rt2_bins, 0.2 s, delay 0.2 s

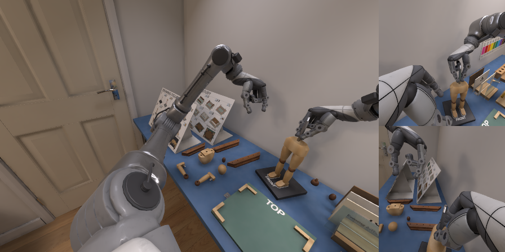R 674 187 260, -36 24 -90, 50 86 3, 0, tips 17 42 134, 18 59 136, 7 48 68, -11 47 60. L 595 330 330, -17 -47 -87, -94 34 0, 26, tips 14 -21 134, 16 -81 136, 7 -47 80, -11 -44 71. Base. Head 55 30. Camera 108 77 540, 49 71 -51, 82 -57 0

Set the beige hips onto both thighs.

0 130 126 134 128 128 128 255 128 127 128 128 129 128 128 128 128 128 128 128 128 128 128 128 128 128 190 128 128 128 128 128 128 128 128 128 128 128 128 128 128 128 128 128
